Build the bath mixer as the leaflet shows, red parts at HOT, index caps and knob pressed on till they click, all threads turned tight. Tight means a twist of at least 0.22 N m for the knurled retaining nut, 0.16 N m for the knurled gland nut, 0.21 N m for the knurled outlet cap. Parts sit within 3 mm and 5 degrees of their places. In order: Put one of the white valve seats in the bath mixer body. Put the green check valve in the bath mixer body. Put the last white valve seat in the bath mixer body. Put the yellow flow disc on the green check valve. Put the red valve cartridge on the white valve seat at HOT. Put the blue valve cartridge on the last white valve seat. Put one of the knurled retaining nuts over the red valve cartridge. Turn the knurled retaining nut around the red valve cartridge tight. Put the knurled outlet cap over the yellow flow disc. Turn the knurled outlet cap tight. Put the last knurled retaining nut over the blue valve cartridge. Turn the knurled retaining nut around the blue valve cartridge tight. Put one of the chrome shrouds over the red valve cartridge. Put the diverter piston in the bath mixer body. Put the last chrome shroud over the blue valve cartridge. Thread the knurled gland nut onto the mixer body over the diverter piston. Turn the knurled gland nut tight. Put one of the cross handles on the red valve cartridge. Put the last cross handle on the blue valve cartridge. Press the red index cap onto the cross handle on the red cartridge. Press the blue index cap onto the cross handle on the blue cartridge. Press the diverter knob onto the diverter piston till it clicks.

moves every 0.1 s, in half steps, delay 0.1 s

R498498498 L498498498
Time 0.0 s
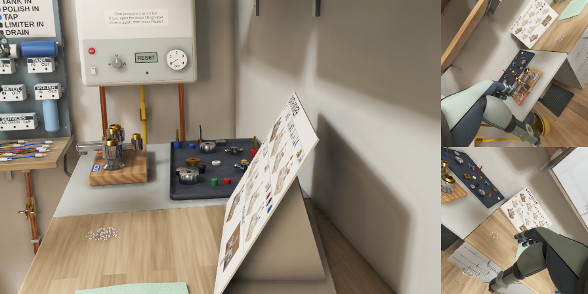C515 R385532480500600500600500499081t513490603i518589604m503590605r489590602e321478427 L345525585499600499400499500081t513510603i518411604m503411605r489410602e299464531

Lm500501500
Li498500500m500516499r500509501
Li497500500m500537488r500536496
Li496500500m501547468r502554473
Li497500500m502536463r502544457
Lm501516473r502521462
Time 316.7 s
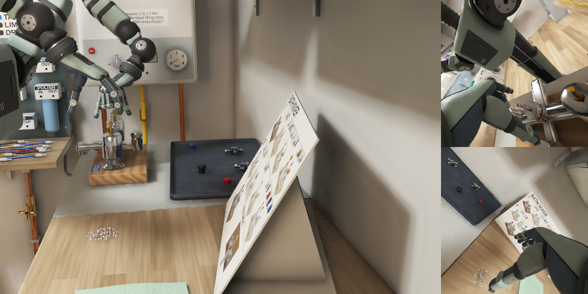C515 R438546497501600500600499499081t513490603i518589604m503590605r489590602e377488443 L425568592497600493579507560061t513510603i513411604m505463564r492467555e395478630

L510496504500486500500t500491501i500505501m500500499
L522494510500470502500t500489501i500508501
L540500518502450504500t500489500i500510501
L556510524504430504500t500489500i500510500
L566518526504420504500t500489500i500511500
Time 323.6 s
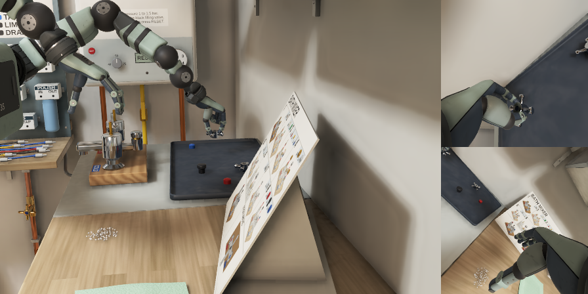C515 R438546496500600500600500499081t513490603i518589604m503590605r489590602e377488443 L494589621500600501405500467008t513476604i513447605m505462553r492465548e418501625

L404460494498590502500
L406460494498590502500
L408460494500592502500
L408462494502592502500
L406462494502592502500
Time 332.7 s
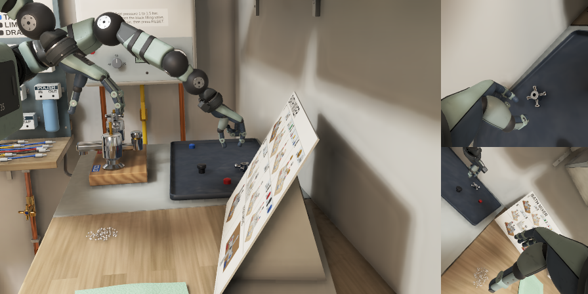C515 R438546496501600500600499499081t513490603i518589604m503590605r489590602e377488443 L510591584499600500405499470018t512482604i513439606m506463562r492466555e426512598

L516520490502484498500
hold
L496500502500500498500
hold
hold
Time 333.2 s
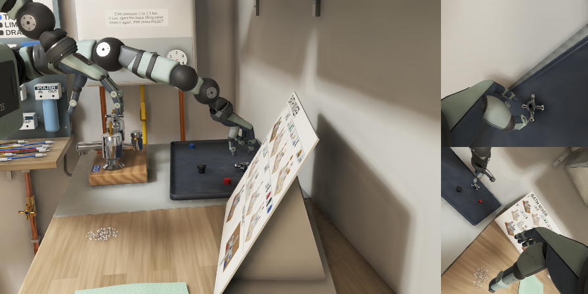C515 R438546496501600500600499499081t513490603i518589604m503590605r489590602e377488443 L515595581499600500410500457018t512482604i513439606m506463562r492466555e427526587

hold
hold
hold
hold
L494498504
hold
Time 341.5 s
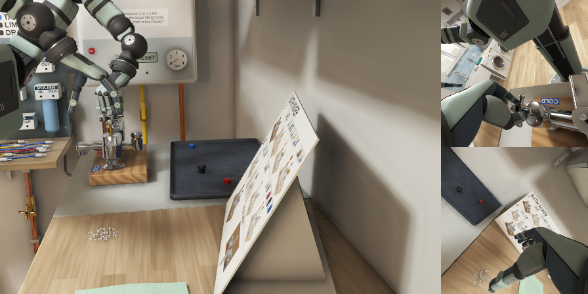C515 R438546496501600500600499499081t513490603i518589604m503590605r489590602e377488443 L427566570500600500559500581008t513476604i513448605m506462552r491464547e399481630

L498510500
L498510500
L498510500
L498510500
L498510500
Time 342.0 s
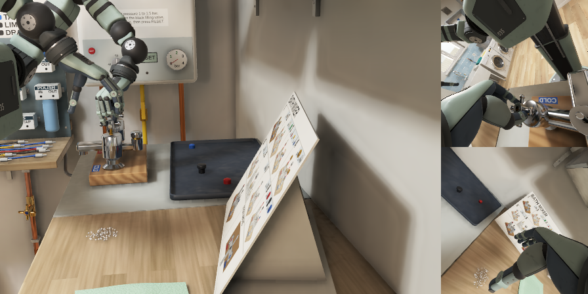C515 R438546497501600500600499499081t513490603i518589604m503590605r489590602e377488443 L427569570500600500559500581008t513476604i513448605m506462552r491464547e400481629

L498510500
L498510500
L498510500
L498508500
hold
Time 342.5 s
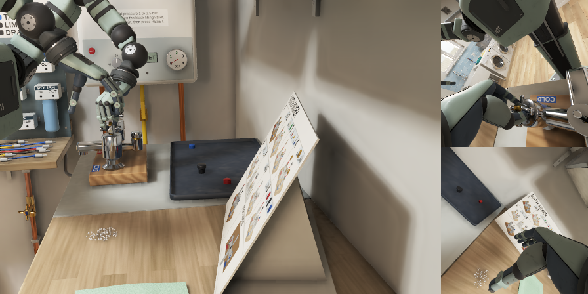C515 R438546497501600500600499499081t513490603i518589604m503590605r489590602e377488443 L427572570500600500559500581008t513476604i513448605m506462552r491464547e402482629

hold
Lt501489497i502510497
Lt500496499i500503499
Lt500501500i500499500
hold
Lt500501500i500499500
hold
Lt500503500i500497500
Lt500504500i500496500
Li500497500
Lt500501500i500497500m500501504r500501503
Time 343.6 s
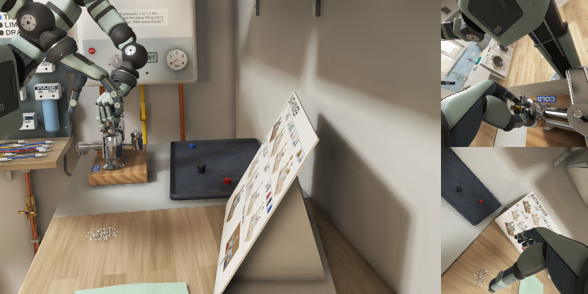C515 R438546496501600500600499499081t513490603i518589604m503590605r489590602e377488443 L427572570500600500559500581016t513481604i513443605m506462552r491464547e402483629

Lt500499500m500500505r501502505
L498498502m500500505r501502506
Lm500500505r500501505
Lm499500504
Lm499501504r500500502
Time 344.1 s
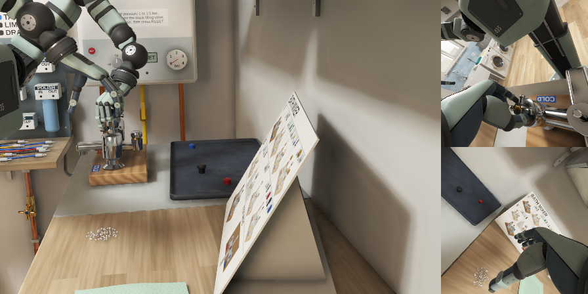C515 R438546496501600500600499499081t513490603i518589604m503590605r489590602e377488443 L427572570500600500559500581016t513481604i513441605m506463559r492466554e402483629

hold
hold
L500478500500498500500
L508460498500494500500
L536464494500478500500
L568478488500462498500
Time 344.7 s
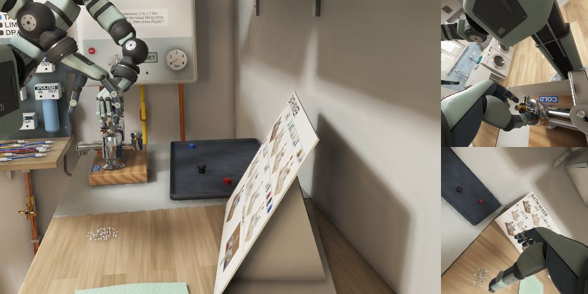C515 R438546496500600500600500499081t513490603i518589604m503590605r489590602e377488443 L428568570500600500557500582016t513481604i513441605m505464562r492466555e400481630

L592504484500450498500
L602528482500444500500
L604538482500442500500
L604542482500442498500
L602544482498442498500
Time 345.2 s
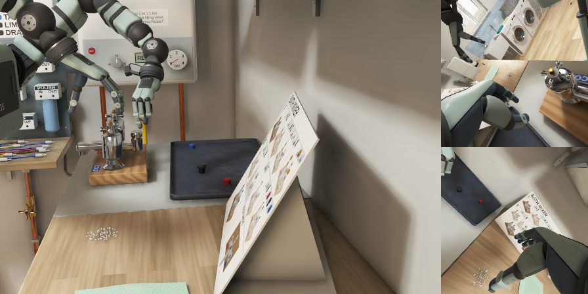C515 R438546496500600500600500499081t513490603i518589604m503590605r489590602e377488443 L453570566499600501515499599016t513480604i513441605m505464562r492466555e408489627

L604544480498442498500
L604542480500442498500e546556464
L604544480500442498500
L604544480500442496500
L600544480500444496500
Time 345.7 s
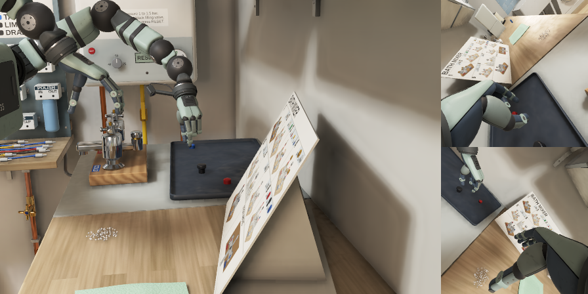C515 R438546496501600500600499499081t513490603i518589604m503590605r489590602e377488443 L482582561499600500461499592016t513480604i513441605m505464562r492466555e421503618

L588542482500450498500
L572538486500460498500
L548534490500472498500
L526530494500482498500
L510518500
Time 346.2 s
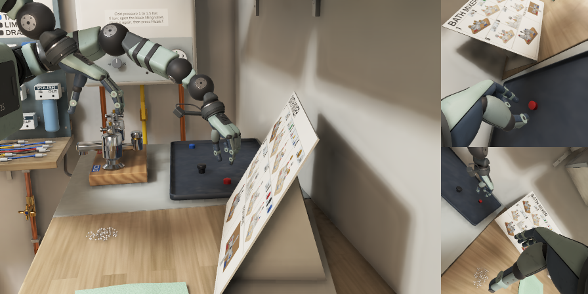C515 R438546496501600500600499499081t513490603i518589604m503590605r489590602e377488443 L504594557499600500427499568016t513480604i513441605m505464562r492466555e428518603

hold
hold
hold
hold
hold
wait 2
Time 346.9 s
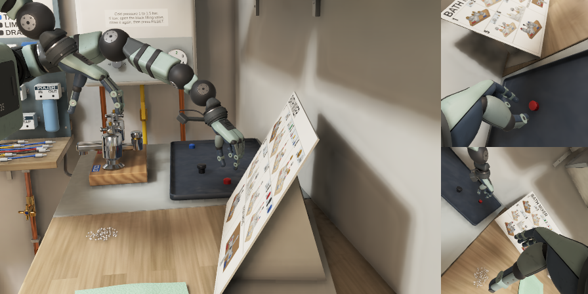C515 R438546496501600500600499499081t513490603i518589604m503590605r489590602e377488443 L506596556500600501425500566016t513480604i513441605m505464562r492466555e428521601

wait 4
L492514494
L490530486498500500500
L490538486
L494532492t500499500i500502500
L496520498t500495500i500505500
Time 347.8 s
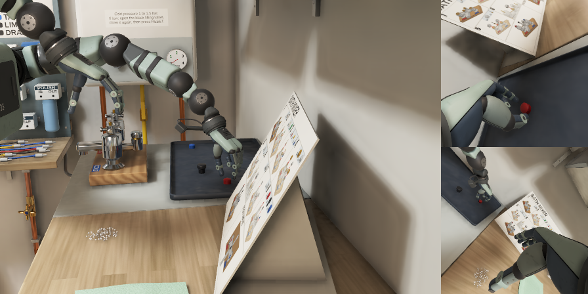C515 R438546496501600500600499499081t513490603i518589604m503590605r489590602e377488443 L505603554500600500425500566016t513480604i513441605m505464562r492466555e429524600

L498506502i500505500
Lt500496500i500506500
Lt500496500i500506500
Li500504500
Lt500497499i500504498
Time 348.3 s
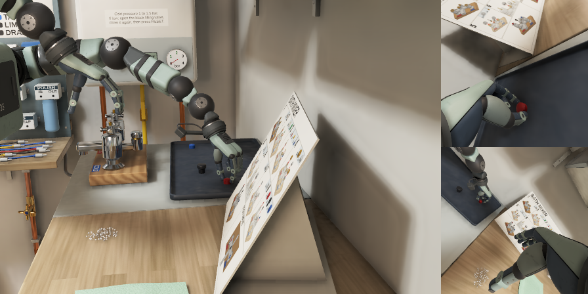C515 R438546496501600500600499499081t513490603i518589604m503590605r489590602e377488443 L505605553500600500425500566008t513476605i513446606m505464562r492466555e429526599

Lt500493498i501508497m500500498r500500498
Lt500492497i501509497m500500497
Lt500491498r500500497
Lt501491498m500500497
Lr500500498
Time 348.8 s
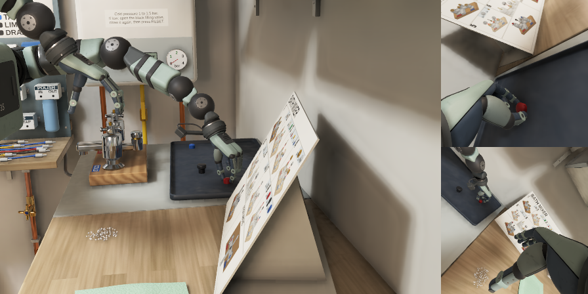C515 R438546496501600500600499499081t513490603i518589604m503590605r489590602e377488443 L505605553500600500425500566007t512476604i513448605m505464559r492466553e429526599

Lt501492498i501506498m500500497r500500498
L496496502t501496499i501503499r500500498
L490480506500502498500r500499498
L480460514500508498500r500499499
L458448532500520500500r500499500
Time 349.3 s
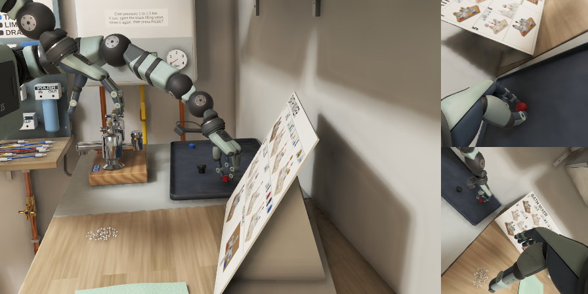C515 R438546496500600500600500499081t513490603i518589604m503590605r489590602e377488443 L504602554501600500426500567008t513476604i513447605m505464556r492466550e429524601

L434444550500532500500
L416448564500542500500e470436590
L406454570500546502500t501495499i500505499m500500501e462446592
L404458570500548502500t501494499i500506499m500499500
L404458570500550502500t501493498i501507498m500499499
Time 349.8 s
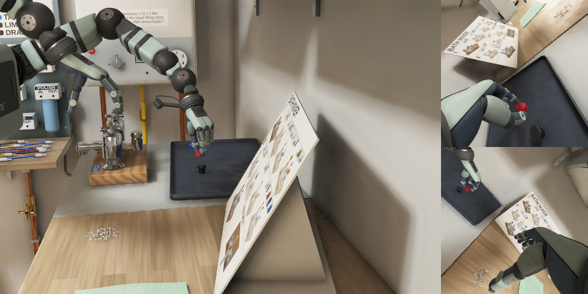C515 R438546497501600500600499499081t513490603i518589604m503590605r489590602e377488443 L484588569501600500452501588008t513476604i513447605m505464557r492465550e422506621

L402458570502550502500t501492498i501508498r500499499
L402460572502550502500i501509498m500500498r500499498
L402460572500550502500t501491498m500500498
L402460570500550502500r500499498
L404460570502550502500m500499499
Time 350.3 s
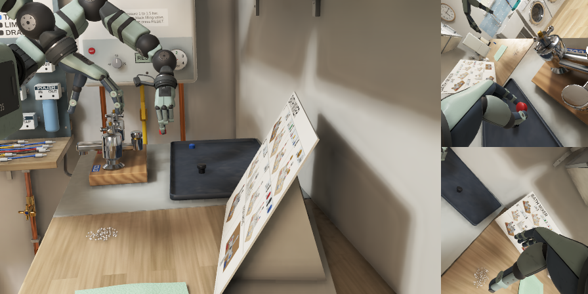C515 R438546497500600500600500499081t513490603i518589604m503590605r489590602e377488443 L458577587501600499497501600008t513475604i513448606m505463554r492464548e406494638

L404458570502550502500e438462528
L404458570502548502500
L404460570502548500500
L408464566502546500500
L418470560502542502500
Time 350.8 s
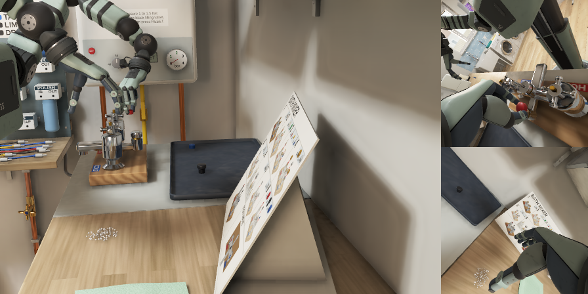C515 R438546497500600500600500499081t513490603i518589604m503590605r489590602e378488443 L433567606502600499541500591008t513475604i513447606m505462553r492463547e387482645

L440486544502532502500
L460500530502520502500
L480502516502510502500t500493498i501507498
Lt500496499i501505499m500501501r500501501
Li501504499m500501502r500501502
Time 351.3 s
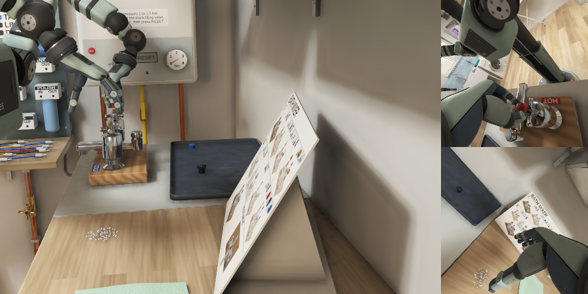C515 R438546497500600500600500499081t513490603i518589604m503590605r489590602e378488443 L421564614501600500559500580008t513475604i513447606m505462553r492463547e379475641

Lt500496499m500501503
Lr500501502
hold
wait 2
L498500498
L500500498
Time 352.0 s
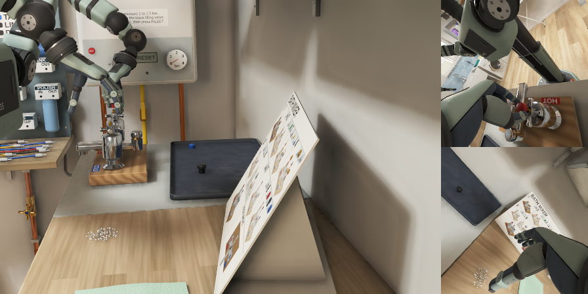C515 R438546497501600500600499499081t513490603i518589604m503590605r489590602e378488443 L421564614501600500559500581008t513476604i513447606m505463556r492465550e379475641

hold
L498500500
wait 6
L498500500
L498504498
L498506498
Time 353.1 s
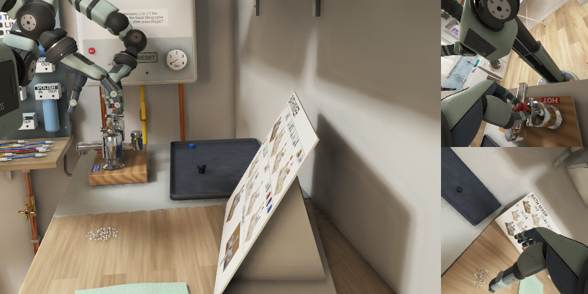C515 R438546497501600500600499499081t513490603i518589604m503590605r489590602e378488443 L421565614501600500559500581008t513476604i513447606m505463556r492465550e379475641

L498506500
L498508500
L498508500
L498508500
hold
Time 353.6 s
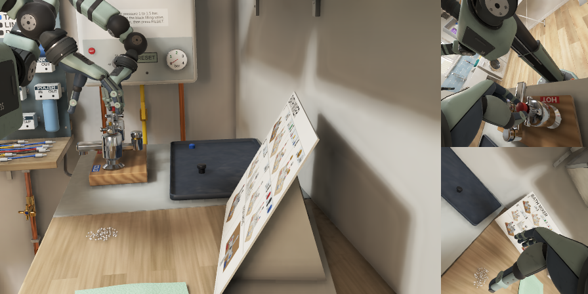C515 R438546497501600500600499499081t513490603i518589604m503590605r489590602e378488443 L421567614500600500559500581008t513476604i513447606m505463556r492465550e381476641

L498502500
hold
hold
hold
Lt501492498i501508497m500500501r500500501
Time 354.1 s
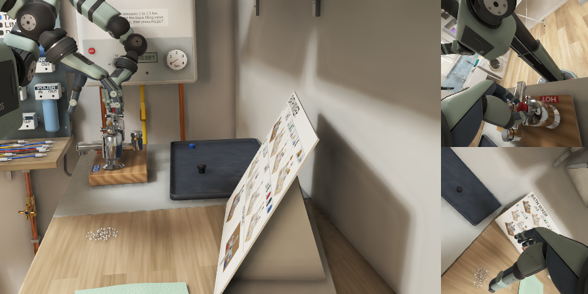C515 R438546497501600500600499499081t513490603i518589604m503590605r489590602e378488443 L421568614501600500559500581008t513476604i513447606m505463556r492465550e381476641

Lt501487496i502513495m500500499r499500500
L498502500t501484495i502515494r500499498
L498504500i502514495m500500498
L498504500t502485495m500500498
L498506500t502481494i503517494r500499498
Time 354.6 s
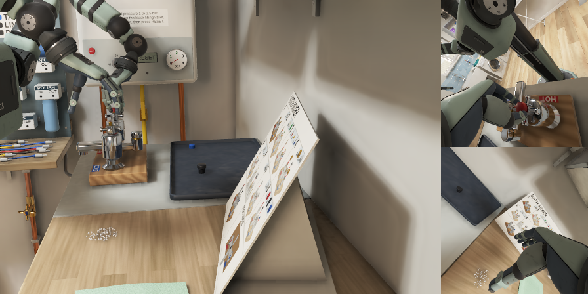C515 R438546497501600500600499499081t513490603i518589604m503590605r489590602e378488443 L421568614501600500559500581006t513475604i513448605m505463555r492464548e382476641

L498508500t502478492i503520492m500499498
L498510500t503476490i504523490
Lt503473488i504526487
L498508500t504470486i506528485
Lt504469485i506529484
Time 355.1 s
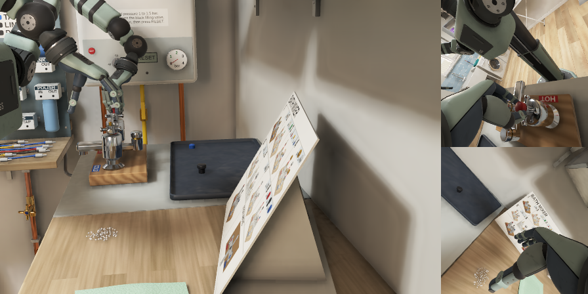C515 R438546497501600500600499499081t513490603i518589604m503590605r489590602e378488443 L421569614501600500559500580006t513474604i513449605m505462553r492463547e382476641

hold
Li506529485
L498504500t502484494i503516494
L498502500t500501500i500501500
L498500500i499500500
L498498500i499500500
Lt500500499i500500499
Lt500501500i500499500
Lt500503500i500497500
Lt500503500i500496500
Li500498500
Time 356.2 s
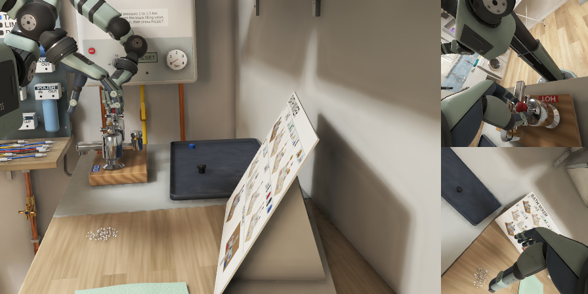C515 R438546497500600500600500499081t513490603i518589604m503590605r489590602e378488443 L421569614501600500559500581012t513478604i513445605m505462553r492463547e382476641

L498488500t500501500i500498500m500501504r500501504
L500470502m500502506
L518464512500492500500t500502500i500497500m500501507r500501504
L548476526500478500500m500502504r500501504
L574502538500466500500m500500502r500501504
